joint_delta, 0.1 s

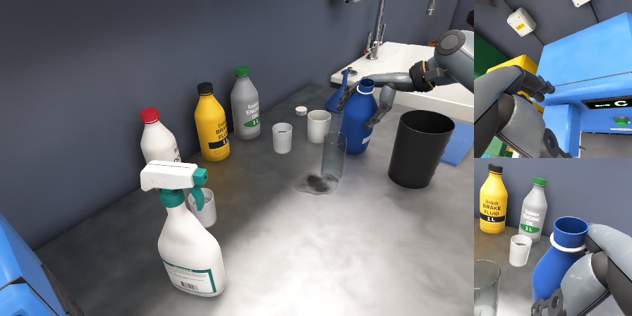R joints -21 50 62 74 78 -64 -12, 287 -816 126, 45 15 -88, 71 -66 25, 64, tips 18 12 124, 27 90 127, 6 94 125, -17 92 121. L joints 103 32 -66 72 -110 86 -119, 600 -93 336, 0 0 -100, -100 0 0, 96, tips 17 13 122, 29 -106 123, 6 -107 125, -18 -107 121. Torso joints 702. Camera 402 -146 492, 23 -77 -60, -97 -21 -9

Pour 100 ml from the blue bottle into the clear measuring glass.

R494501506513498496510485t500531494i500491501m500484499r499496501 L499503500504500500501500
